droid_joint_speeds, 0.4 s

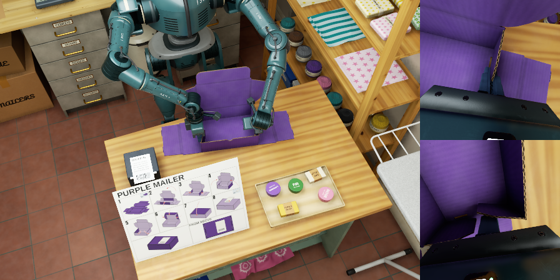R joints 101 17 -126 91 93 -52 -9, 490 -64 909, 14 6 -99, 98 -16 13, 0. L joints 84 15 -113 51 114 -96 -156, 481 167 898, -52 8 -85, 15 99 0, 3. Torso joints 453. Base. Camera 1464 -265 2442, -52 13 -84, 29 96 -3

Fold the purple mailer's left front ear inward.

[-0.13, -0.32, 0.11, -0.49, 0.12, -0.20, -0.16, 1.00, 0.00, 0.00, 0.00, 0.00, 0.00, 0.00, 0.00, 1.00, 0.001, 0.000, 0.000, 0.000]
